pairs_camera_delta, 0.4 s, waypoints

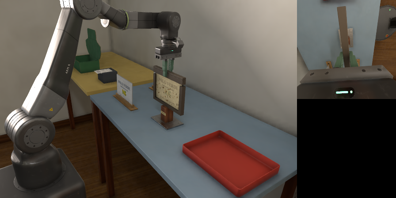R 86 -115 1023, 0 92 40, -86 20 -47, 17. Base. Camera 548, 0 -92 -40

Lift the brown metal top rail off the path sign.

position x=+0 y=-32 z=-15 rotation rx=+0.3 ry=+0.1 rz=-0.2 grip=-17 | base forward=+0 left=+0 turn_left=+0.0
